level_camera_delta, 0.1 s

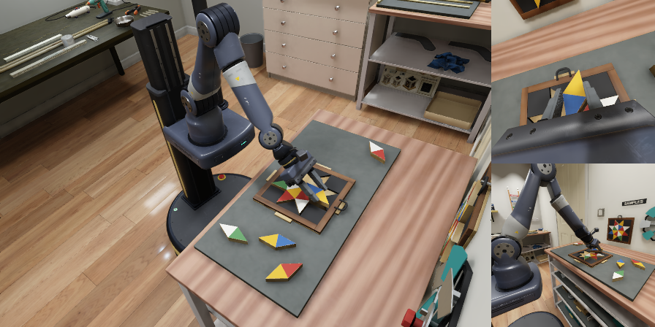R 143 778 659, 58 68 -45, -61 0 -79, 40. Base. Camera 845, -7 69 72, 99 10 0

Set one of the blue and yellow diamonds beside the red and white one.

R499506500500499499492 B500500500
